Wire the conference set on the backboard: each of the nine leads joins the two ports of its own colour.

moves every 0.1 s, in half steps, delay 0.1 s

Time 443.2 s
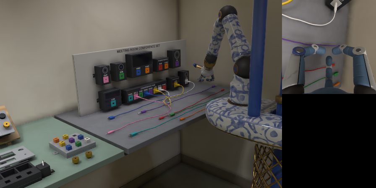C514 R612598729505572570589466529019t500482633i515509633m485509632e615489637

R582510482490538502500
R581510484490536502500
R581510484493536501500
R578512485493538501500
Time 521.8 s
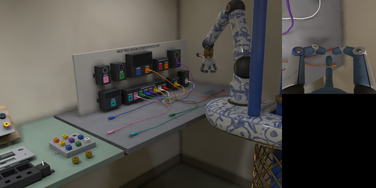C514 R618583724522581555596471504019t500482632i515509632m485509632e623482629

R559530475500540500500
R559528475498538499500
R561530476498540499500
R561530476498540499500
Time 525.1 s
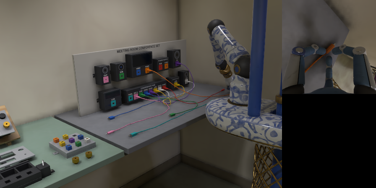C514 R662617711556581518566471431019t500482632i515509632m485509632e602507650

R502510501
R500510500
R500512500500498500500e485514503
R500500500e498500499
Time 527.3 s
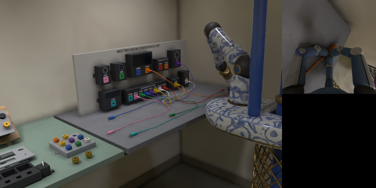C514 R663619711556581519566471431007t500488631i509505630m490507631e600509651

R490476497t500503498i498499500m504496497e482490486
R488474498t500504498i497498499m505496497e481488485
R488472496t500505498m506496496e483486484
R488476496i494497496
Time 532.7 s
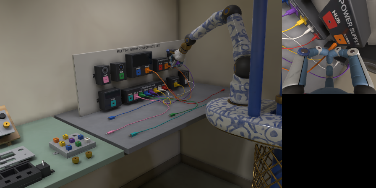C514 R550570726458575551543468584001t500491634i504503630m492507634e622489637

R493496505
R493496505504498502500
R495498504
R499502506
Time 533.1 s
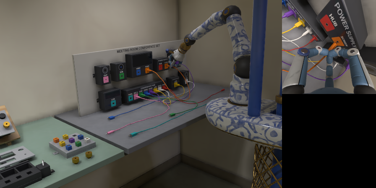C514 R548570727456574552543467584001t500491634i504503630m492507634e622489638

R499504506
R499506506
R500504504
R500502504
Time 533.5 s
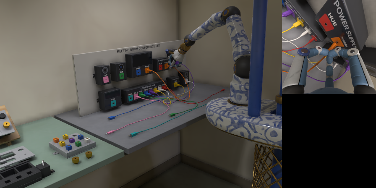C514 R548571728456574552543467584001t500491634i504503630m492507634e621490639

R497500505
R495500504
R494498503
R493498505t500513490i489493491m516489485
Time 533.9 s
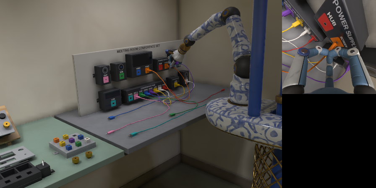C514 R548571729457574552543467584001t500491634i504503630m492507634e621491640

Rt500514489i488492490m517488484
Rt500515488i486492488m519487482
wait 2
R493500505
R491500509
R489500512
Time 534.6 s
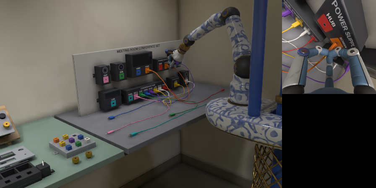C514 R547571729457574552543467584000t500491634i504503630m492506634e621491640

R486500513
R487500511
R489500512
hold
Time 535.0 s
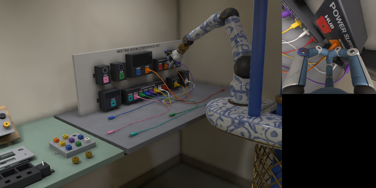C514 R546571730457574551543467584000t500491634i504503630m491506634e620492641

hold
hold
R496500503i487492489m519488483
R504498497t500509492i493496494m513492488
R505500496t500499497i504502500m501498495
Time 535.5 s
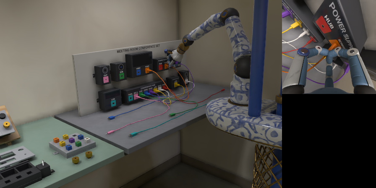C514 R546571730457574552543467584000t500491634i504503630m491506634e620491640

Rt500493499i510506503m494502498
Rt500491499i511506503m492503499
R502496496t500492501m492503501
R509492491500504500500t500497500i504502501m496502501
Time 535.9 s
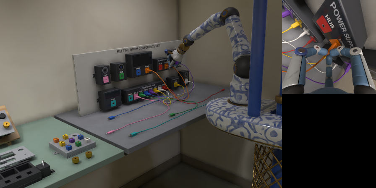C514 R547571729456574552543467584015t500484632i513507632m487508632e621491640

R520484479498506499500
R534478466498510499500m501500500
R550478457498516499500
R567488452498524499500
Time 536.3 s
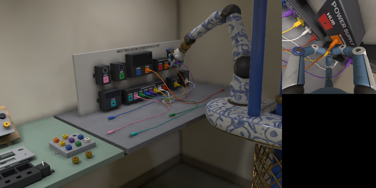C514 R552567725460574554548467581020t500482632i515509633m484509633e621484631

R580500452496532498500
R583514463496536498500
R583524476496538498500
R579532492496538498500
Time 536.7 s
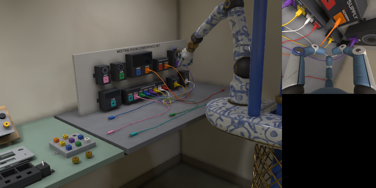C514 R569568716473575560565468569019t500482632i515509633m485509633e616476618

R578538503496538495500
R575542517496538495500
R575544526497540496500
R575544529496540498500
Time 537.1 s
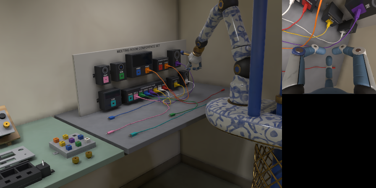C514 R585576717490577563581469550019t500482632i515509633m485509633e606478618

R576544527496538498500
R581544523499538497500
R582544516499538497500e462530529
R580542511498538499500e472530531
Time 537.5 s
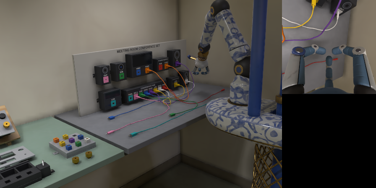C514 R602586722508578562591470527019t500482632i515509633m485509633e598483624

R586542509496540498500
R585540507496538498500
R583540506497538501500
R585542507497538501500
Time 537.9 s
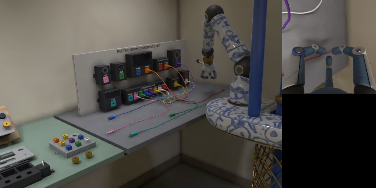C514 R620594723524580556595470502019t500482632i515509633m485509633e595490631

R580546506497538501500
R562552510498532499500
R543558514500526500500
R525552513500518500500
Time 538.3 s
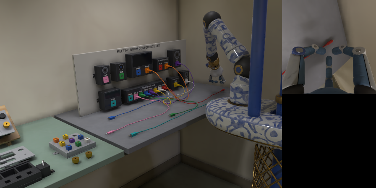C514 R635604725536581547593470479019t500482632i515509633m485509633e594500641

R515540510500512500500
R506520506
hold
R500500500
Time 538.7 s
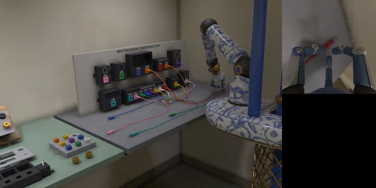C514 R638611727540581544591470472019t500482632i515509633m485509633e593505645

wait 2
R501502503
R504504505
R505506507499502502500
R505506507
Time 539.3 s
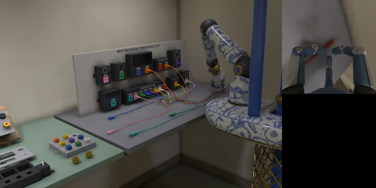C514 R638612727540581544591471472019t500482632i515509633m485509633e594505646

R502508508500502500500
R503508506
R503508506
R505508507
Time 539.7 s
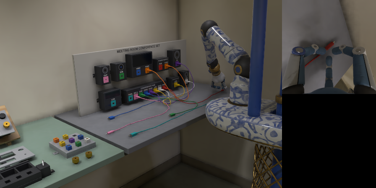C514 R639614729540581543591471470019t500482632i515509633m485509633e594507647

R503508506
R503510504
R504510502
R504510502
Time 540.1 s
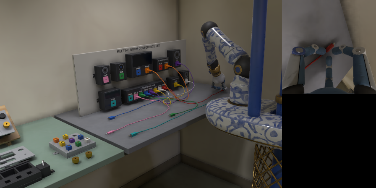C514 R640616730540581543591471470019t500482632i515509633m485509633e595509649

R503510504500502500500
R501510503
R499510502
R500510500
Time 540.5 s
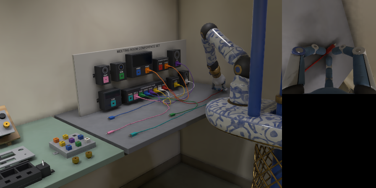C514 R640618731541581542591471470019t500482632i515509633m485509633e594511650

R500512500
R503514499t500500501
R502500501m499499500
hold
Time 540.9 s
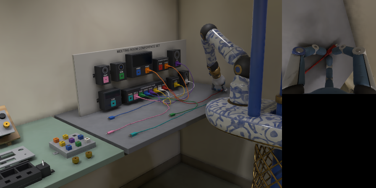C514 R640619731540581543591471469018t500483632i515509633m486510632e595511650

Rt500499501
R501500498
hold
hold
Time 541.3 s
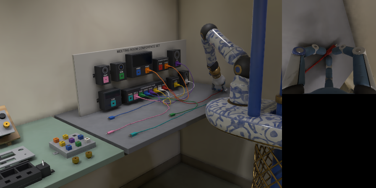C514 R640618731540581542591471469019t500483633i515509633m485508632e594511650

R501502498t500505500i496498500m504498500
R501504498499498497500
R501506498t500505500i496498500
R500506500t500505500i496497500m504497500
R501506498500500500500t500504500i498499500m504497500
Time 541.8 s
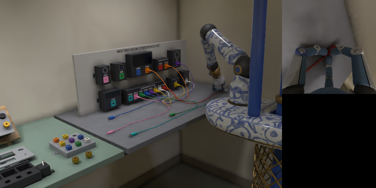C514 R640619730541581543591470470010t500488633i511507633m489507633e594512650

Rt500500499i499499499m501499499
Rt500503497i495497497m504497496
R502506501
Ri496498498
